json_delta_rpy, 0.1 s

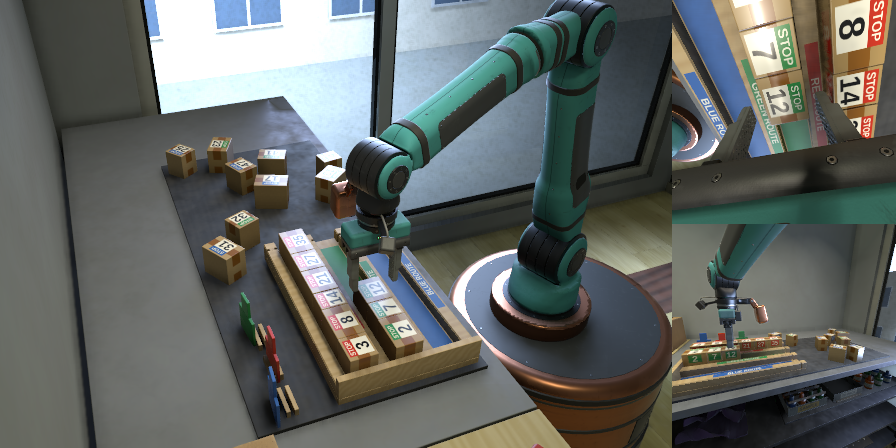R 563 411 112, 0 0 -100, 94 33 0, 66. Camera 677 1324 852, -4 -83 -56, -100 5 0

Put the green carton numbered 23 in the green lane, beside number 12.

{"arm": {"position": {"x": 3.9, "y": -7.3, "z": 0.2}, "rotation": {"roll": 0.0, "pitch": 0.0, "yaw": -0.5}}}
